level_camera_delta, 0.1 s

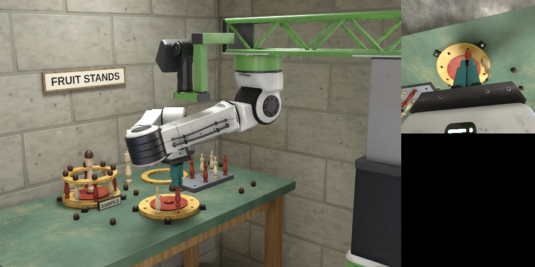R -88 490 1481, 0 100 0, -69 0 -72, 6. Base. Camera 625, 0 21 98, 100 1 0

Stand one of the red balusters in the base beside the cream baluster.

R499514501500500500494 B500500500
